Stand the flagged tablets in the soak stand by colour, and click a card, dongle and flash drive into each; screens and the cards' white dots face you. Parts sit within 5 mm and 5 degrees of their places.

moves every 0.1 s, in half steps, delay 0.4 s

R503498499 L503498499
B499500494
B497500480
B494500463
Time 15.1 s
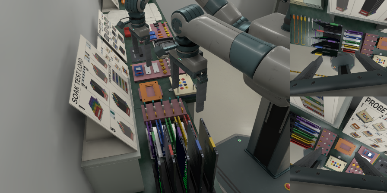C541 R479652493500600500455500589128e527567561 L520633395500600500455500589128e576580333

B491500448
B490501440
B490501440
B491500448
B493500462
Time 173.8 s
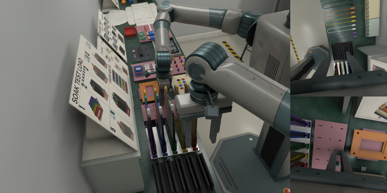C541 R497715482491600499486500599015e515624563 L524639353500600500401500485060e591596307

R513344428e493408436
R515344417e493408425
R518344412e496408417
R517342409e500410410
R518344405e503414405
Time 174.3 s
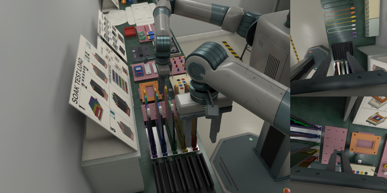C541 R498690476491600499486500599015e516611561 L524639354500600500401500485060e591596307

R520352397e507418396
R521370383e506426381
R524398371e507440369
R525450367e500466365
R523502373e493494373
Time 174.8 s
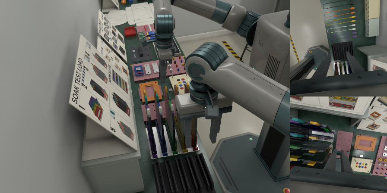C541 R500659458491600499486500599015e515592545 L524639353500600500401500485060e591596307

R518542400e488516403
R511558434e485528434
R507548467e488526466
Re492518483
R504510498498500499500
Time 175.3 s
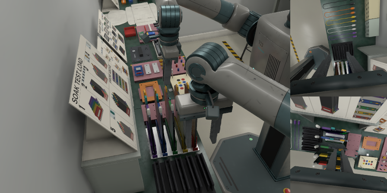C541 R505646433491600500486499599015e516581521 L524639353500600500401500485060e591596307

hold
hold
hold
R501502503
R501506503
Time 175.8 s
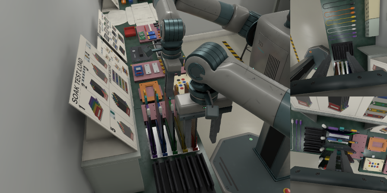C541 R506654426491600499486500599015e514585512 L524639353500600500401500485060e591596307

R501514503
R501520503
R502524504
R502524504
R503522502
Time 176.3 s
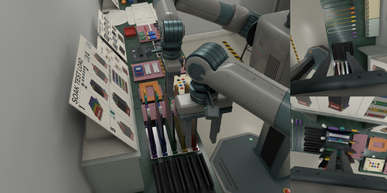C541 R506654426492600499486500599015e514585512 L524639353500600500401500485060e591596307

hold
hold
hold
hold
R501506503
